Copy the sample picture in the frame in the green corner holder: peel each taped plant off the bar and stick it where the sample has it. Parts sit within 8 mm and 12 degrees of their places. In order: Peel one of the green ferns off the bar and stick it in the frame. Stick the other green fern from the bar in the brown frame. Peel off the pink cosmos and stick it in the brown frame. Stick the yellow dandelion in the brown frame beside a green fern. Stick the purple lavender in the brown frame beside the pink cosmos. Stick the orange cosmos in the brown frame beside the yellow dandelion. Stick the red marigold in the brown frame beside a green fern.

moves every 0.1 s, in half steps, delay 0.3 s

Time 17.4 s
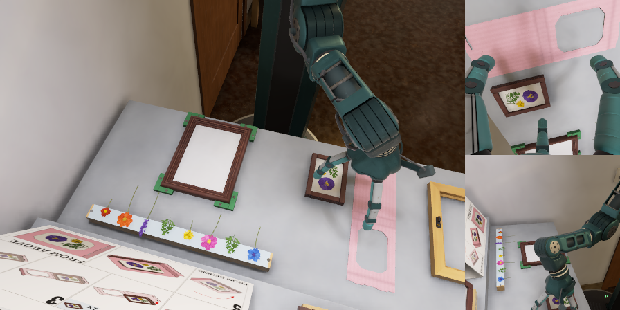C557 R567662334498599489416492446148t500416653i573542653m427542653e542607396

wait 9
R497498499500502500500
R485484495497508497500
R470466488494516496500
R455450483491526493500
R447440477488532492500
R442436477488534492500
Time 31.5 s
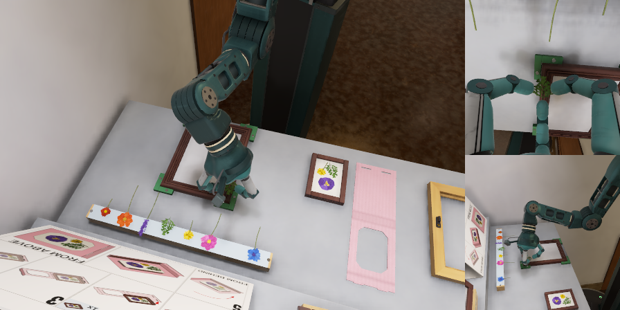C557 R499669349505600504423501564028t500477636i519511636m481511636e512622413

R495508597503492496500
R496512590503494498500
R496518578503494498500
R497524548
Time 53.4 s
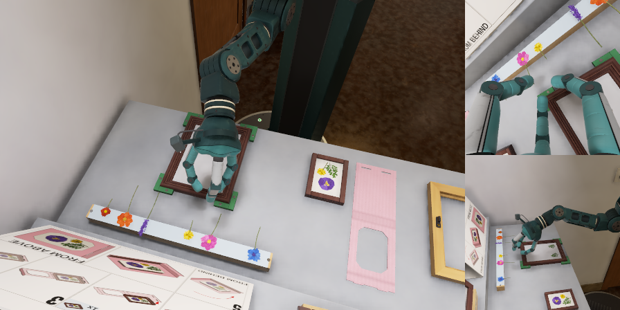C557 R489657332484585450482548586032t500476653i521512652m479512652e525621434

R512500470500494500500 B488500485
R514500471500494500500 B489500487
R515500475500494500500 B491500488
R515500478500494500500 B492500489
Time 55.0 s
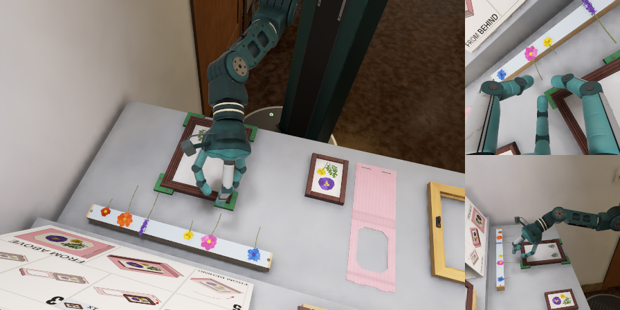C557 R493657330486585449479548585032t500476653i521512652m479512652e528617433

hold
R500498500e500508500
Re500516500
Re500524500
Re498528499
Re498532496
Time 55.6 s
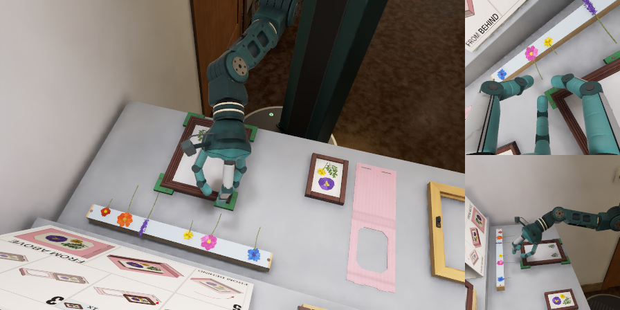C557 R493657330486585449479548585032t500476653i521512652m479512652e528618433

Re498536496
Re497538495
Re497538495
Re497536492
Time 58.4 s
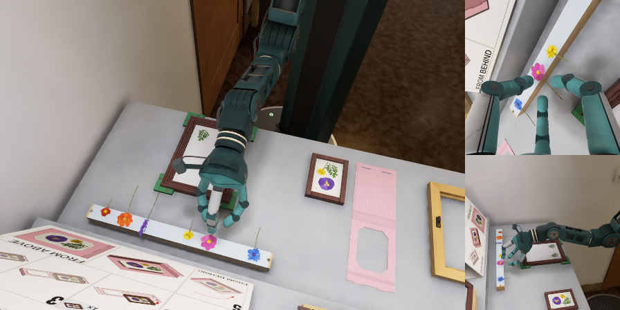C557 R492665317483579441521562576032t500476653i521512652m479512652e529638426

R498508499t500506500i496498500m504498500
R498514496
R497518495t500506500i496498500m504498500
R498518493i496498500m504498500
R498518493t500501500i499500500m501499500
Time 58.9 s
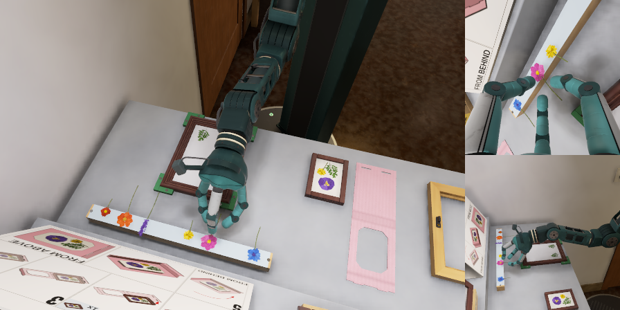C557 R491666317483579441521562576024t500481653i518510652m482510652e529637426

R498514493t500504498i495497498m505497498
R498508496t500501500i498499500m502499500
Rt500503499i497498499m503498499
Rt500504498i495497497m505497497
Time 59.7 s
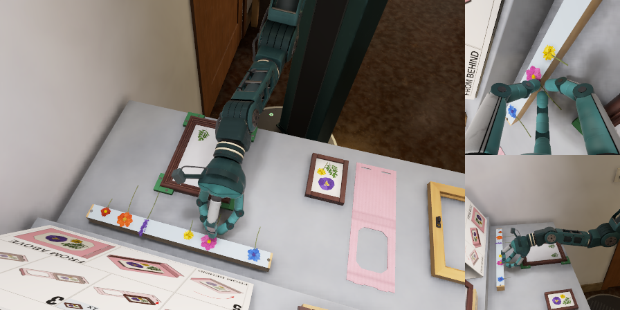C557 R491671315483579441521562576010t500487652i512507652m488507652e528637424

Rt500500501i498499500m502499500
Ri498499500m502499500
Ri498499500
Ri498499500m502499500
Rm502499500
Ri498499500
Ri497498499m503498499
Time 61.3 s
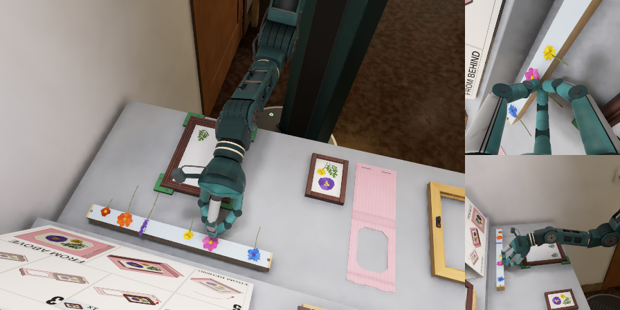C557 R491669315483579441521562576003t500488652i508504652m493504652e528636424

R500480497
R500488500
hold
hold
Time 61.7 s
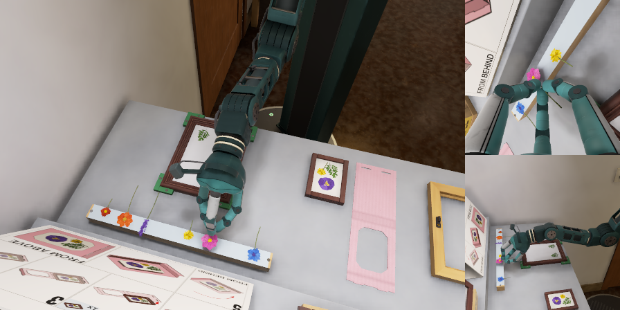C557 R491664315483579441521562576003t500488653i508504652m493504652e528636424

hold
R493502523504500498500
R487502549504504498500
R480502575505506497500
R476502590507506498500
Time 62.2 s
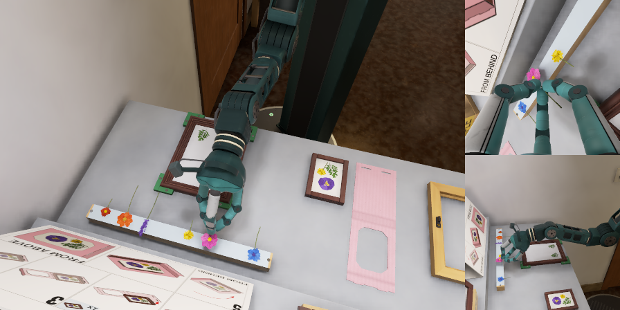C557 R490664317484580442521561577003t500488653i508504652m493504652e528637425

R475502594510508498500
R475502594508508497500
R473504593508508497500
R472504594510508498500
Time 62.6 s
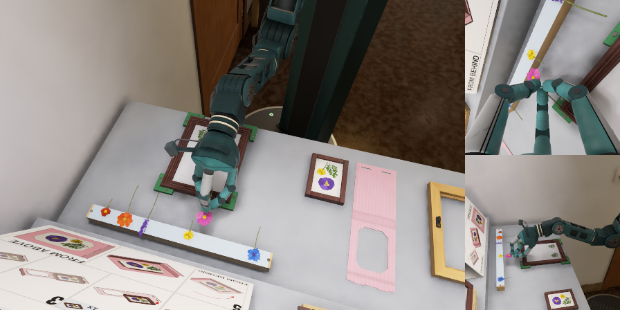C557 R485664335482582446526557578003t500488653i508504652m493504652e530642437

R473504596510508498500
R475506587507508498500
R483516557504506498500
R492528525504502498500
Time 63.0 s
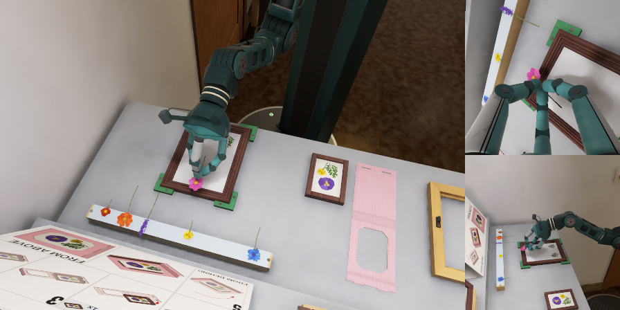C557 R480665356481586452532551580003t500488653i508504652m493504652e533646448

R498532506
R500528500
R500520500
R500516500
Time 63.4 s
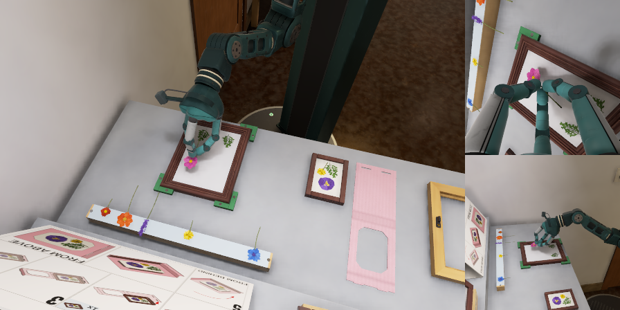C557 R478670364481587455535549580003t500488653i508504652m493504652e535647453

hold
hold
hold
Ri498499499m502499499
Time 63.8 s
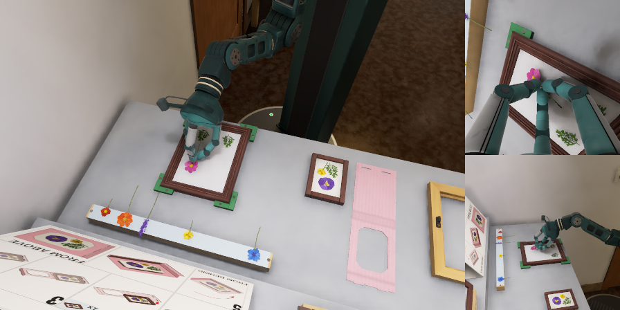C557 R478673364481587455535549580003t500488653i508504652m493504652e535647454

Ri499500500m501500500
Rt500499500i501501500m499501500
Rt500498500i502501500m498501500
Rt500497500i502501500m498501500
Rt500496500i503501500m498501500
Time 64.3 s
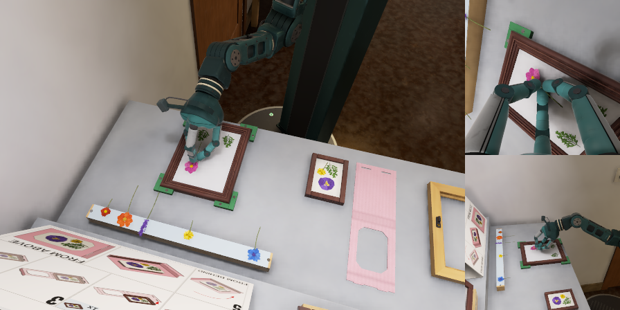C557 R478673364481587455535549580004t500488653i508505652m492504652e535647454

Rt500493500i507504500m493504500
hold
Rt500497500i506504501
R500500500i505503501m496502501
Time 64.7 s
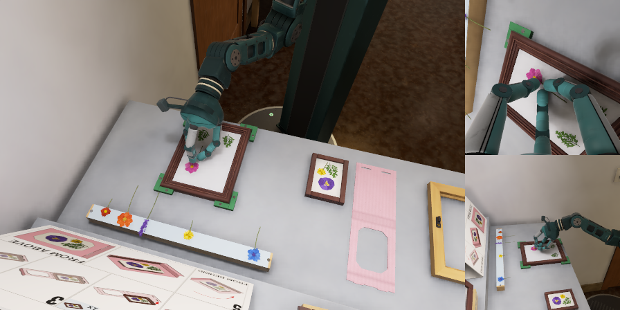C557 R478673364481587455535549580010t500484653i510506652m490506652e535647454

Ri505503501m496502501
R500500500
Rt500501499m497502501
R500500500
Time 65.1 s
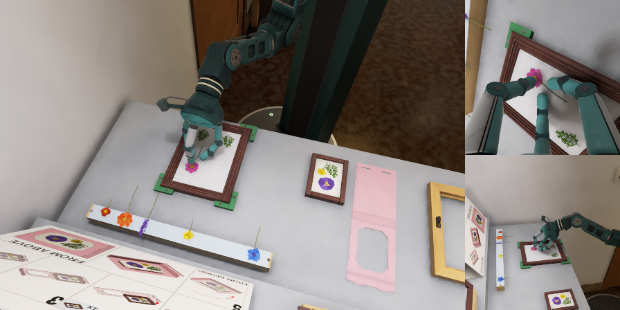C557 R478673364481587455535549580023t500480653i517510652m483510652e535647454

R498496499i502501502
R495490496502498501500m498501501
R492488491502492504500m500500501
R487490484505480510500i498499499m501499500
R484496479508472512500
R483498477510470513500i498499499
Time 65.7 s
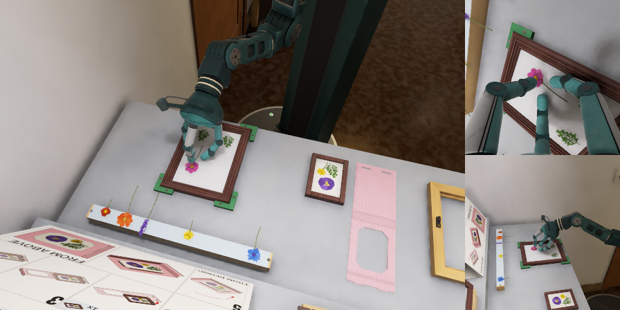C557 R477672363481587456533548581025t500481652i519511654m482511653e534647452

R484500479510472513500
R487502481509474511500
R490506487506480508500
R495510493503488505500
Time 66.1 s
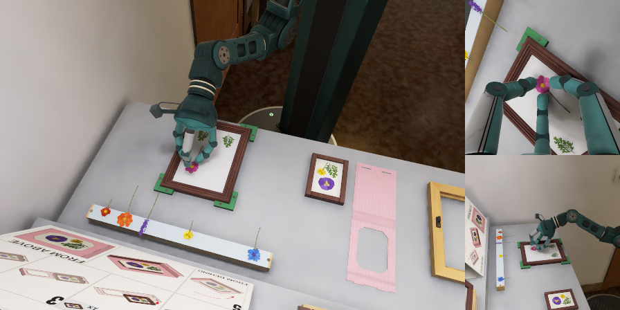C557 R474671359481588457512545588023t500481652i518510653m483510653e528645446

R498512499
R499512502
hold
hold
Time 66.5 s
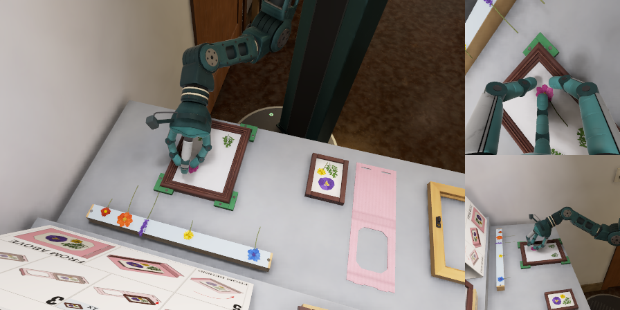C557 R472672357482589458498542591021t500481652i517510652m485509652e525644444

R497508500m496502502
hold
Rm495503503
R498498499t500495500i504502500m489506503
R498482496m488507503
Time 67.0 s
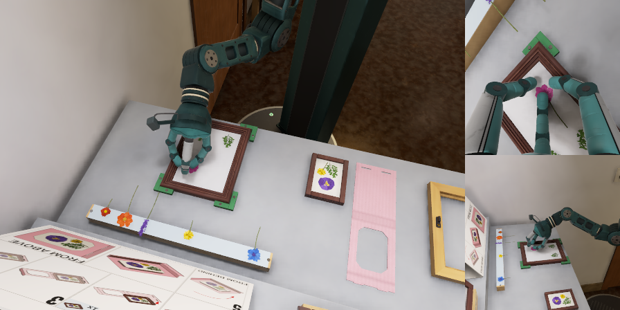C557 R472673357482589458498542591020t500481652i517510652m486508651e525644444

R500470479497502497500m488507503
R506464453491504495500m495503501
R515470431488508492500m502499499
R519484413484510491500m504498499
R521496405481510489500m504498499
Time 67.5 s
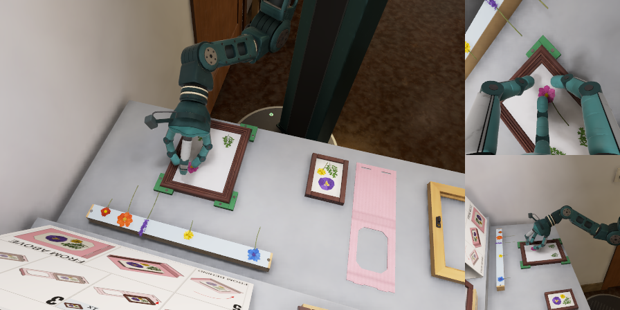C557 R472668353483589457500544590035t500476652i521512653m475515654e524642441

R522498403479510487500
R522498413479510490500
R517498428482510493500
R511498454488506495500
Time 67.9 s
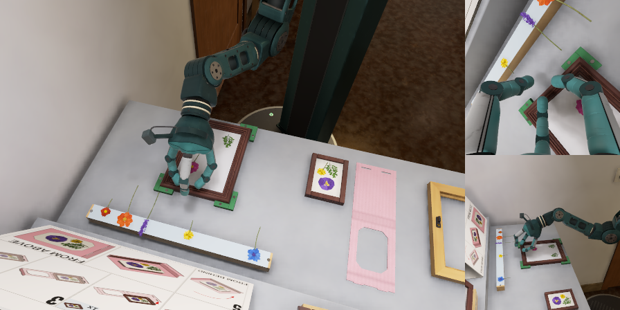C557 R476665334486584448509554584033t500476652i521512653m478513653e522638431

R504498480
hold
hold
hold
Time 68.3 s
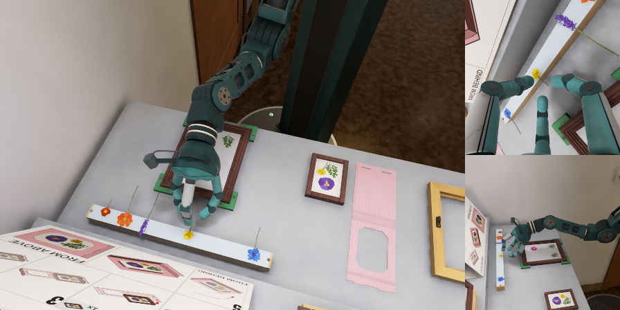C557 R479665320487579440517561577032t500476652i521512653m478512653e522636426

hold
R500508497t500502500i497499500m503498500
R498516496t500504500i496497500m505497500
R498518493500502500500
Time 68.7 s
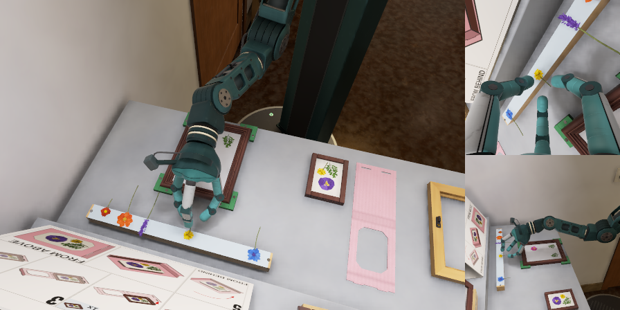C557 R479665320487579440516562577032t500476652i521512653m479512653e522636426

R497516492t500504501i495497500m505497500
R498516493t500504501i495497500m504497500
R498516496t500502500i499499500m501499500
R500510497t500504498i495497497m506497497
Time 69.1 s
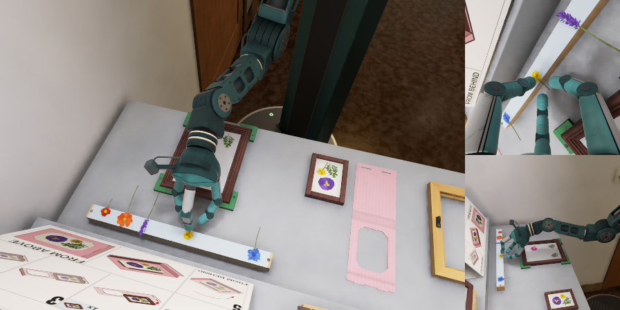C557 R479669319486579440517561577021t500481653i516509653m484509653e522635425

Rt500502500i499499500m501499500
R500500500
hold
Rt500503500i498499500m502499500
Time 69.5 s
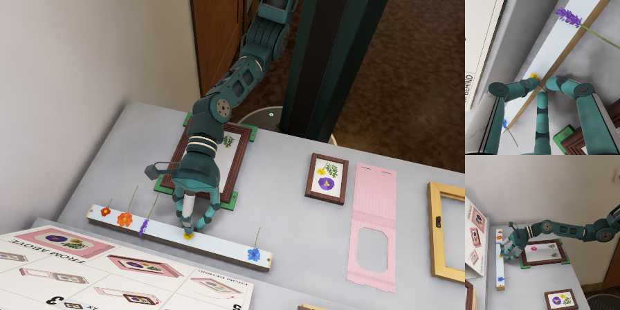C557 R478671318486579440517561577014t500485653i513508653m487508653e521635424

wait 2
Rt500502500i498499500m503499500
Rt500502499i498499499m503499499
Rt500503499i497498499m503498499
Rm503498499
Ri498499499m503498499
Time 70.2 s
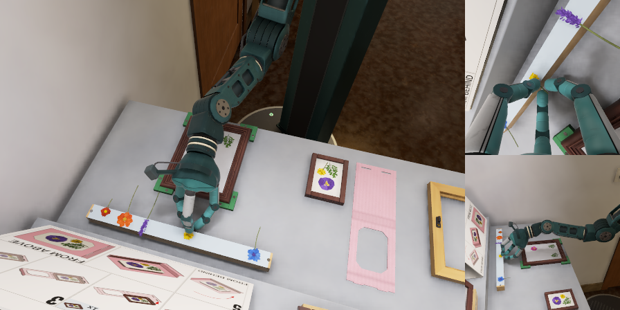C557 R478670318486579440517561577007t500488652i510506652m490506652e521635424

Rt500501500i497498500m503498499
Rt500499500m504498498
hold
Rt500498500i496498498m504498498
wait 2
R498492499
R500482497
R500476497
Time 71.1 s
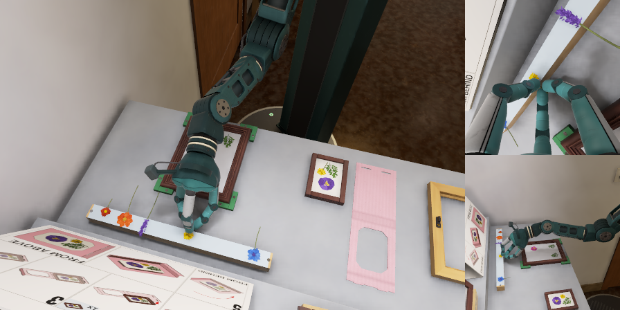C557 R478671318486579440517561577004t500487653i507504652m492504652e521635424

R500478497
R498478499
R498478499
hold
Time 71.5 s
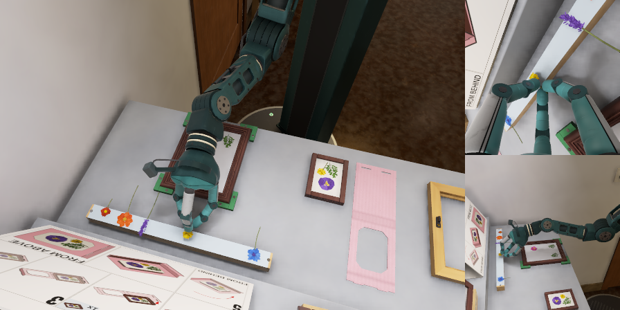C557 R478666318486579440517561577004t500487653i507504652m492504652e521634424

R500496500
hold
hold
R509502523504500498500
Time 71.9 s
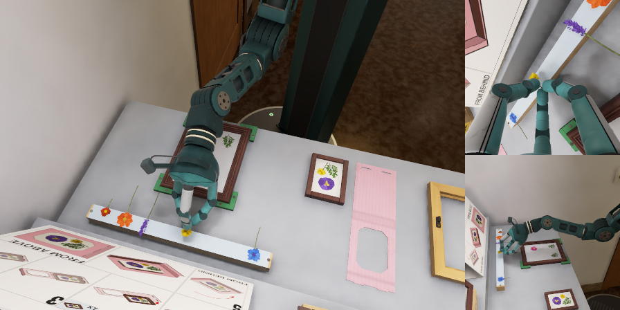C557 R478664318486579440517561577004t500487653i507504652m492504652e521634423

R518502550507500498500
R527502573510500498500
R532502585513500498500
R534502592514500496500
R534502592514500496500
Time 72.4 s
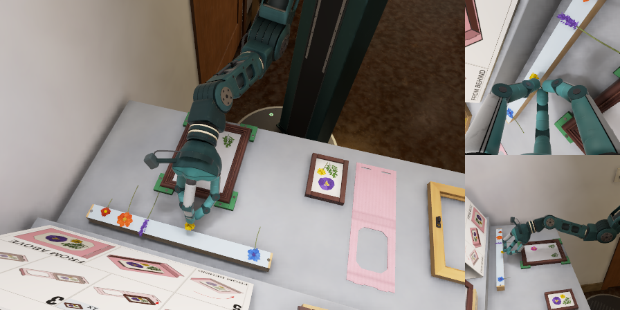C557 R481664325487581443518559579004t500487653i507504652m493504652e524639430

R535504591517500496500
R534506590517500496500
R532506591514500496500
R532506585513500498500
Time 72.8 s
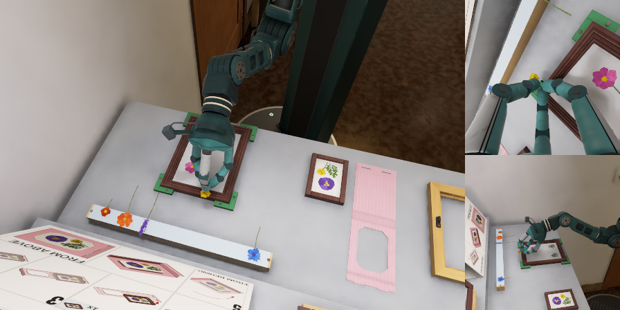C557 R490664347489587452519549585004t500487653i507504652m493504652e531645443

R521516558510500498500
R509528526507498498500
R502532507
R500528500
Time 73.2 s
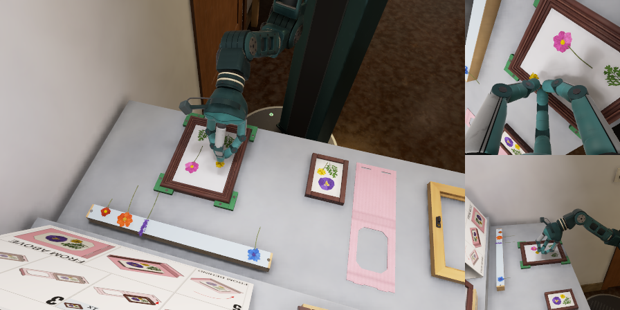C557 R496666364490591459520542589004t500487653i507504652m493504652e537648454

R500522500
R500516500
R500508500
hold
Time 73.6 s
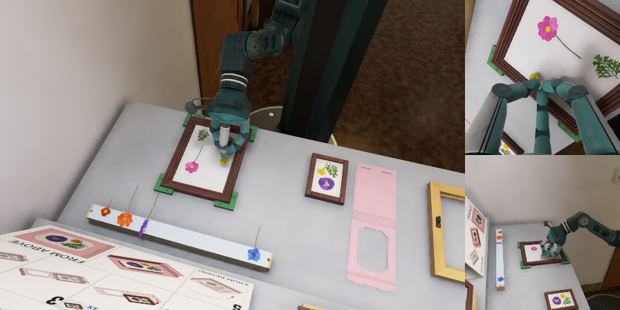C557 R496672365491592461520540590004t500487653i507504652m493504652e539648456

R500502500
hold
Rt500501500i498499499m503498499
R500498500i499500500m501499500
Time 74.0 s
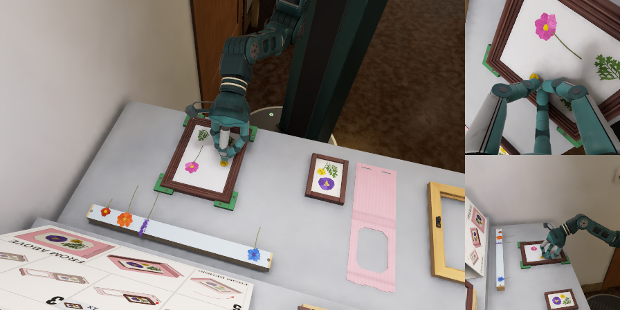C557 R496673365492592461520540590004t500487653i507504652m493504652e539648456

Rt500499500i501500500m499500500
Rt500498500i501501500
Rt500497500i502501499m498501499
Rt500497500i502501500m498501500
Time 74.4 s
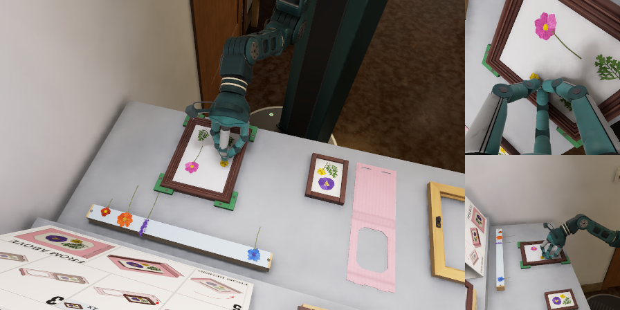C557 R496673366492592461520540590005t500487653i508505652m492505652e539648456

Rt500494500i506504500m494504500
Rt500496500i507504501m493504501
Rt500498500
Ri504503501
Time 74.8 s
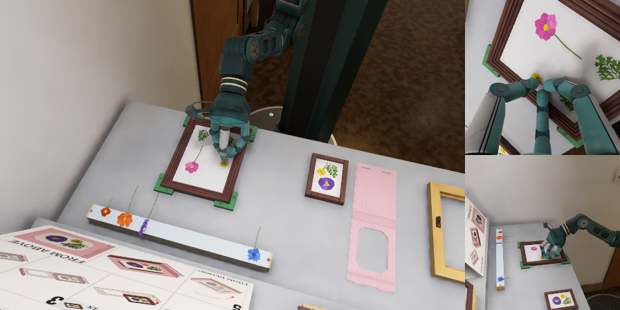C557 R496673365492592461520540590012t500483653i511506652m489506652e539648456

Ri504502501m497502501
R500500500
Ri504502501
R500500500m497502501
R500498500
R500492497
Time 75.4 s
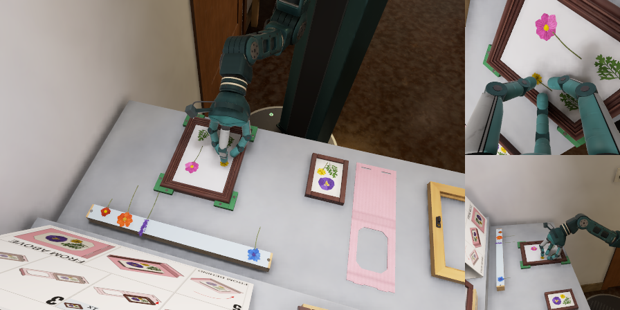C557 R496673365492592461520540590022t500480653i517510652m484510652e539648456

R497488495500496503500
R493490486499486507500i499499500m501500500
R490494481498478511500
R489496480497472516500
R489500480497470516500
